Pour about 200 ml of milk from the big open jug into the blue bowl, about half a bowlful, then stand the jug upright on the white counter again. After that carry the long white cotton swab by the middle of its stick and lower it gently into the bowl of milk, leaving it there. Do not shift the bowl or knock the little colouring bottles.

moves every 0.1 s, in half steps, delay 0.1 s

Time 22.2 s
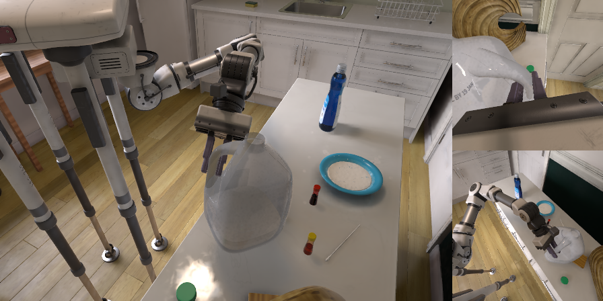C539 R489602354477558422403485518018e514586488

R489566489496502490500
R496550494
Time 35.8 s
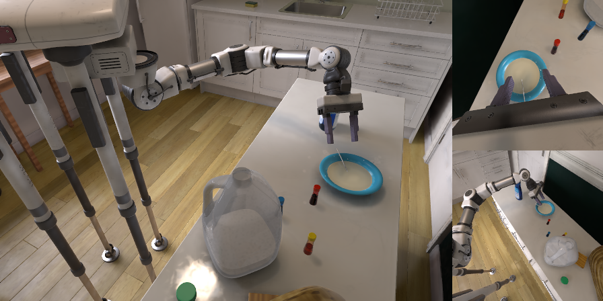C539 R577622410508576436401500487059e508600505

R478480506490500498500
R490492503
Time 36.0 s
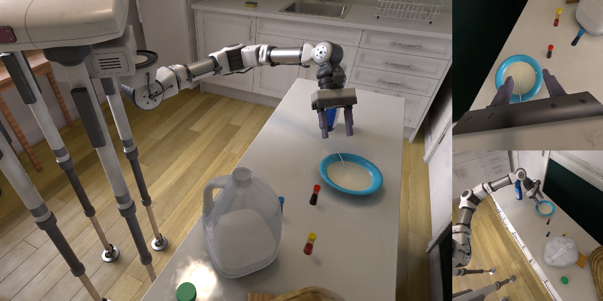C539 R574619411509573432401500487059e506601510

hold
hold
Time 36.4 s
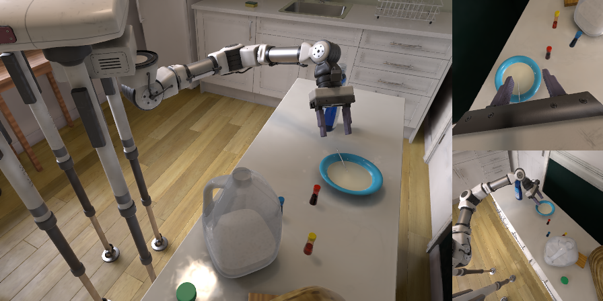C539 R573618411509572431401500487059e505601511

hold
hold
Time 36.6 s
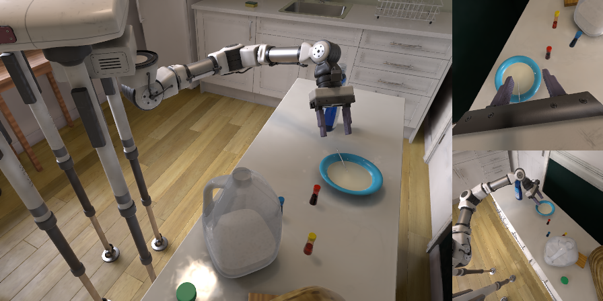C539 R573618411509572431401500487059e505601511

hold
hold
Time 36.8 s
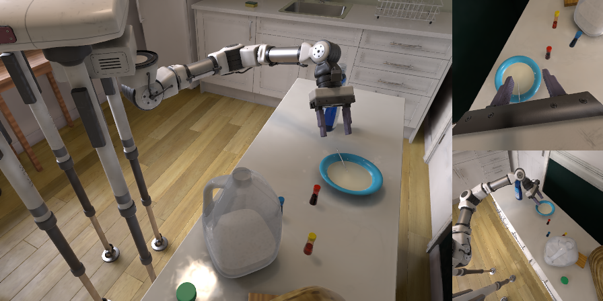C539 R573618411509572431401500487059e505601511

hold
hold
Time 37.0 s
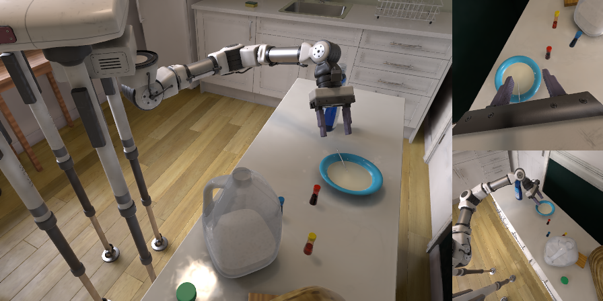C539 R573618411509572431401500487059e505601511

hold
hold
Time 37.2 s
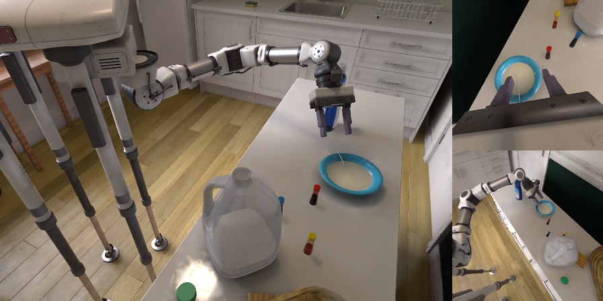C539 R573618411509572431401500487059e505601511

hold
hold
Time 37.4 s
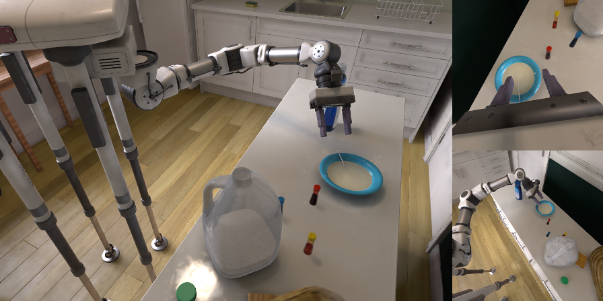C539 R573618411509572431401500487059e505601511

hold
hold
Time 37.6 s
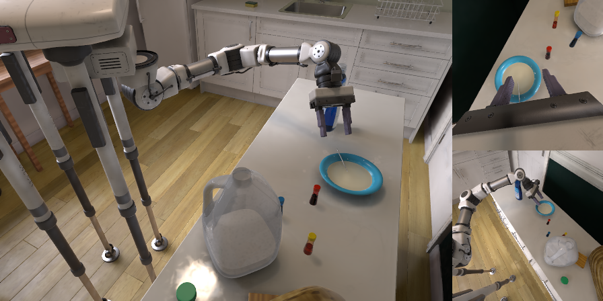C539 R573618411509572431401500487059e505601511

done
